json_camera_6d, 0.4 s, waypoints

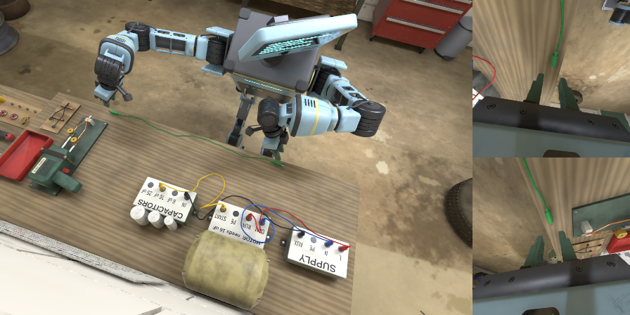R -513 -229 982, -43 33 84, -32 81 -48, 29. L 163 -15 921, 29 60 74, 39 -78 48, 29. Base. Camera 1777, 7 -47 -88
{"right": {"position": [-0.513, -0.229, 0.982], "rotation": [0.842, 0.480, 0.246, -0.323, 0.815, -0.481], "gripper": 0.029}, "left": {"position": [0.163, -0.015, 0.921], "rotation": [-0.873, -0.146, 0.466, 0.389, -0.785, 0.482], "gripper": 0.029}, "base": [0.000, 0.000, 0.000]}

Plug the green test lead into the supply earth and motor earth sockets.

{"right": {"position": [-0.522, -0.195, 1.048], "rotation": [0.843, 0.465, 0.269, -0.304, 0.826, -0.475], "gripper": 0.029}, "left": {"position": [0.163, 0.020, 0.984], "rotation": [-0.879, -0.106, 0.465, 0.345, -0.814, 0.467], "gripper": 0.029}, "base": [0.000, 0.000, 0.000]}
